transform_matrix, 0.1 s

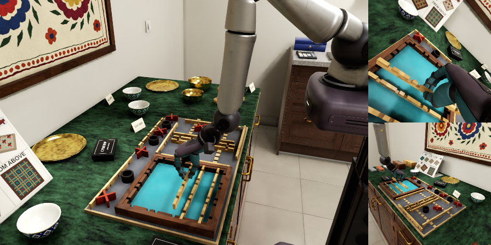R 477 179 88, 0 -2 -100, 100 3 0, 3, tips 15 37 124, 24 55 125, 7 55 125, -10 42 56, -22 42 51. Base. Camera 256 861 643, 28 -84 -46, -95 -32 -1
matrix: -0.033 0.999 -0.003 0.477 0.999 0.033 -0.018 0.179 -0.017 -0.004 -1.000 0.088; gripper: 0.003; thumb: 0.015 0.037 0.124; index: 0.024 0.055 0.125; middle: 0.007 0.055 0.125; ring: -0.010 0.042 0.056; little: -0.022 0.042 0.051
base: 0.000 0.000 0.000

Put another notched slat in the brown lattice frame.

matrix: -0.012 1.000 -0.003 0.476 1.000 0.012 -0.021 0.185 -0.021 -0.003 -1.000 0.074; gripper: 0.000; thumb: 0.017 0.054 0.118; index: 0.022 0.048 0.123; middle: 0.006 0.047 0.121; ring: -0.011 0.042 0.056; little: -0.021 0.041 0.051
